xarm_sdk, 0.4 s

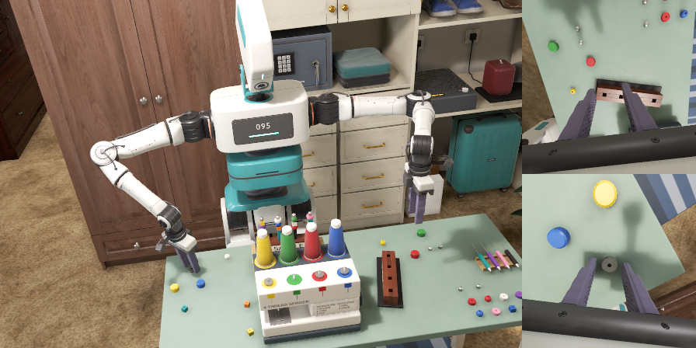R 254 -315 20, -12 13 -98, -71 -70 0, 43. L 400 448 233, 0 0 -100, 100 -1 0, 45. Base. Camera 1663 -105 1270, -84 5 -54, 11 99 -9
right.set_servo_cartesian([254.1, -315.3, 20.0, -179.8, 10.0, -45.6])
right.set_gripper_position(288)
left.set_servo_cartesian([400.2, 447.6, 232.8, 180.0, -0.2, 89.6])
left.set_gripper_position(301)
base.move(0.0, 0.0, 0.0)

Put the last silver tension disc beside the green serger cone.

right.set_servo_cartesian([254.1, -315.3, 16.0, -179.8, 10.0, -45.6])
right.set_gripper_position(129)
